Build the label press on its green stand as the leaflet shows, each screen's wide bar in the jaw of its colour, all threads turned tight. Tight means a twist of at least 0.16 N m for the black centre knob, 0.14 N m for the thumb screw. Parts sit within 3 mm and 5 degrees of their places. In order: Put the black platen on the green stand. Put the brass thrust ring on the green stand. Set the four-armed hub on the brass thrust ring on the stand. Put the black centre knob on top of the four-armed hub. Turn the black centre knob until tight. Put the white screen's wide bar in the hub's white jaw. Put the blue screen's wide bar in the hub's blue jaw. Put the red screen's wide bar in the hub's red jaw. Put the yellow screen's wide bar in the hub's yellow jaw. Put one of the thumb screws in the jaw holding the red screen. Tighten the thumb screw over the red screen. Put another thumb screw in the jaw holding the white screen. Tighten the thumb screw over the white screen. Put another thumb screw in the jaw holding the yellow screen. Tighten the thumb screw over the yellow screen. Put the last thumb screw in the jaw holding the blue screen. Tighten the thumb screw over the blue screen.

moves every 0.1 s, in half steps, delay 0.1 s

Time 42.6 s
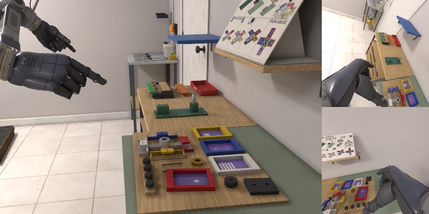C518 R455539415539564566592477468072t515488623i515605624m506543574r490540566l479539560e383584374 L412533555582556487513460409072t515512623i515394624m506456575r490460567l479461560e391537476

Le544540551
R496498502 Le545542557
Le534532546
hold
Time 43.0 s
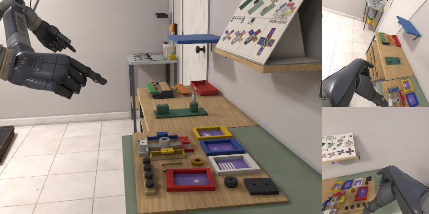C518 R455539416539564566592477468072t515488623i515605624m506543574r490540566l479539560e383584374 L412534556582556487513460409072t515512623i515394624m506456575r490460566l479461560e400545486

hold
hold
hold
hold
L498498504
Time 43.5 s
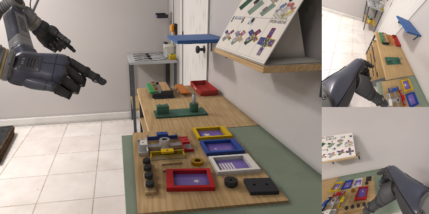C518 R454539415539564566592477468072t515488623i515605624m506543574r490540566l479539560e383584374 L412534555582556487513460409072t515512623i515394624m506456575r490460566l479461560e400545487

L500494504504502500500
L503486506510504497500e505508507
L507478507516508496500e510510513
L511470509522512495500e513508521
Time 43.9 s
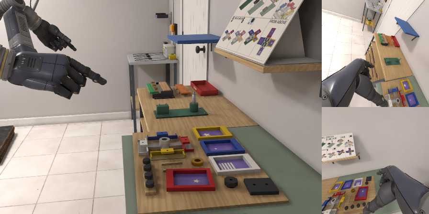C518 R455539415539564566592477468072t515488623i515605624m506543574r490540566l479539560e383584374 L413531556582555488510464407072t515512623i515394624m506456575r490460566l479461560e401546489

L515460510530516494500e515508524
L517452508538518495500e516512528
L521444506546520496500e518518536
L523438503552522496500e519518542
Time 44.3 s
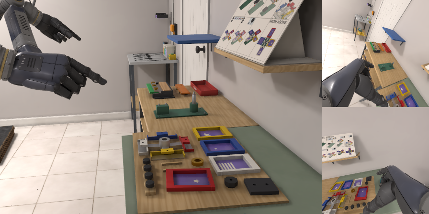C518 R455539415539564566592477468072t515488623i515605624m506543574r490540566l479539560e383584374 L417522558583556491497488401072t515512623i515394624m506456575r490460566l479461560e405548495

L524436499558524499500e520518550
L525434493567526502500e520524552
L529434486573526505500e517522560
L532436478578528509500e518524564
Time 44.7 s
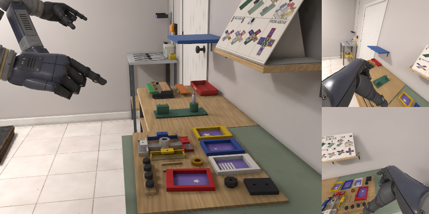C518 R455539415539564566592477468072t515488623i515605624m506543574r490540566l479539560e383584374 L423508557581558503479534408072t515512623i515394624m506456575r490460566l479461560e409551507

L535444470582528514500e514522569
L538454463587528518500e511526573
L541468457591530521500e505528578
L545484454592530525500e500526583
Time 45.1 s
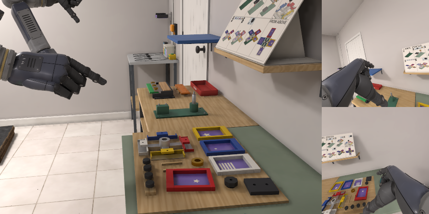C518 R455539415539564566592477468072t515488623i515605624m506543574r490540566l479539560e383584374 L432497550576560525456576452072t515512623i515394624m506456575r490460566l479461560e412556523

L549502452592530531500e498530581
L552522451593532535500e490526584
L553540455591534537500e484528585
L552560461590536541500e478526583
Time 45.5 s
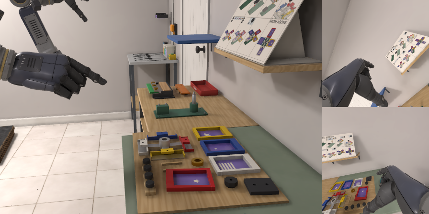C518 R455539415539564566592477468072t515488623i515605624m506543574r490540566l479539560e383584374 L443499540570552549433571520072t515512623i515394624m506456575r490460566l479461560e410560541

L548578468586540544500e472524584
L541592477580542547500e468522581
L535604486575544549500e465520575
L526612495567546550500e460516571
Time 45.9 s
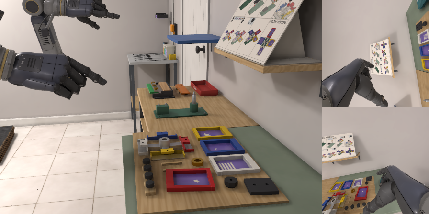C518 R455539416539564566592477468072t515488623i515605624m506543574r490540566l479539560e383584374 L454516534570541559431517570072t515512623i515394624m506456575r490460566l479461560e403565558

L515618504559548551500e458516568
L503620510550548550500e455514564
L494618515540548549500e453512560
L484610518532548546500e452510554
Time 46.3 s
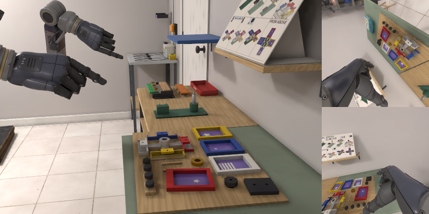C518 R455539416539564566592477468072t515488623i515605624m506543574r490540566l479539560e383584374 L457542535573544552464461585072t515512623i515394624m506456575r490460566l479461560e394568572

L474602517521548544500e453510548
L468594516513546541500e455510542
L465584514506542535500e456508538
L463574513502538532500e459506531
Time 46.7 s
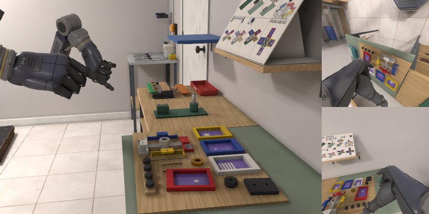C518 R454539416539564566592477468072t515488623i515605624m506543574r490540566l479539560e383584374 L451565538572561534509443582072t515512623i515394624m506456575r490460566l479461560e384570582

L463562511497534529500e463504527
L465550508495528523500e468504522
L468540506494524519500e472502520
L472532503494520515500e477502513
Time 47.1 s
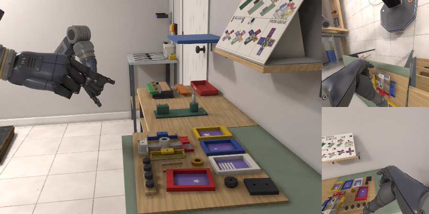C518 R454539416539564566592477468072t515488623i515605624m506543574r490540566l479539560e383584374 L444579539565574516538450577072t515512623i515394624m506456575r490460566l479461560e376571587

L478524503493514511500e481504508
L482516502495510509500e489504505
L488508501497506504500e495500505
L494502501498502502500
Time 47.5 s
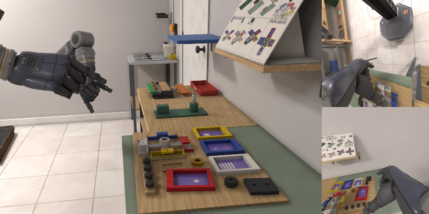C518 R454539416539564566592477468072t515488623i515605624m506543574r490540566l479539560e383584374 L439584539560580506550456575072t515512623i515394624m506456575r490460566l479461560e373571588

L498500500
hold
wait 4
L496498500
hold
